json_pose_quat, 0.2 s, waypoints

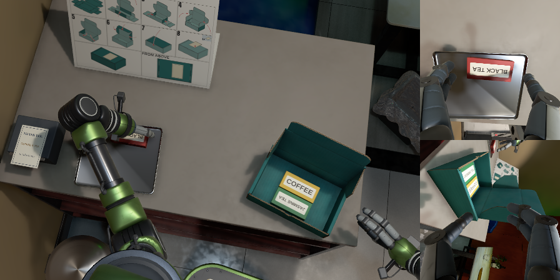R 421 -179 141, 44 86 -25, 5 25 97, 60, tips 0 -39 145, 12 38 146, -12 38 147. L 461 493 71, 19 4 -98, 16 -99 -1, 121, tips 0 70 146, 12 -69 147, -12 -68 147. Base. Camera 134 137 1365, 28 9 -96, 33 -94 0
{"right": {"position": [0.421, -0.179, 0.141], "rotation": [0.164, 0.158, 0.774, 0.591], "gripper": 0.060, "thumb": [0.000, -0.039, 0.145], "index": [0.012, 0.038, 0.146], "middle": [-0.012, 0.038, 0.147]}, "left": {"position": [0.461, 0.493, 0.071], "rotation": [0.011, -0.992, -0.081, -0.096], "gripper": 0.121, "thumb": [0.000, 0.070, 0.146], "index": [0.012, -0.069, 0.147], "middle": [-0.012, -0.068, 0.147]}, "base": [0.000, 0.000, 0.000]}

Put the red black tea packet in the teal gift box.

{"right": {"position": [0.421, -0.179, 0.140], "rotation": [0.164, 0.159, 0.773, 0.591], "thumb": [0.000, -0.040, 0.145]}, "left": {"position": [0.463, 0.492, 0.056], "rotation": [0.009, -0.992, -0.085, -0.096]}, "base": [0.000, 0.000, 0.001]}
